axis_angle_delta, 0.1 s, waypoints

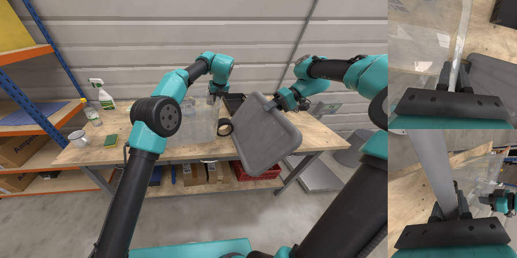R 538 -387 1188, 1 74 -68, -2 68 74, 22. L 700 -180 1176, 33 -3 -94, 1 -100 3, 14. Camera 55 -6 1510, 76 -6 -65, -8 -100 0

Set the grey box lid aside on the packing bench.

right position: 0.6 0.4 0.1; rotation: 0.93 -0.19 0.32 3.2; gripper: 0.0
left position: 0.6 0.0 0.3; rotation: 0.56 -0.25 0.79 0.7; gripper: 0.0
